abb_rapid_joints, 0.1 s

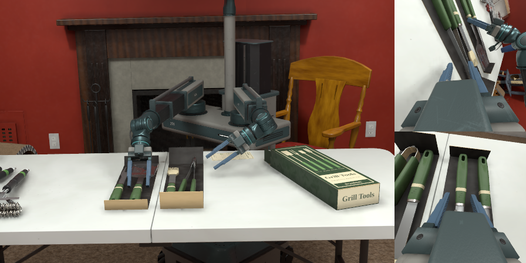R joints -31 177 137 15 -44 -21, 786 327 24, 52 53 -67, 72 -70 0, 52. L joints 51 27 27 58 -84 -23, 509 414 57, 71 -46 -53, 16 -63 76, 38. Torso joints 435. Camera 1846 1724 663, -67 -70 -25, -72 70 -2
T_ROB_R: MoveAbsJ [-31.2,176.9,137.1,15.4,-43.7,-21.1], vmax, fine, tool0;
T_ROB_R: g_MoveTo 52.0;
T_ROB_L: MoveAbsJ [50.7,27.3,27.3,57.8,-84.3,-23.0], vmax, fine, tool0;
T_ROB_L: g_MoveTo 37.6;
Set_torso [434.6];

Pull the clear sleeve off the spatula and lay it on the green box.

T_ROB_R: MoveAbsJ [-31.2,178.6,138.8,14.8,-45.3,-20.6], vmax, fine, tool0;
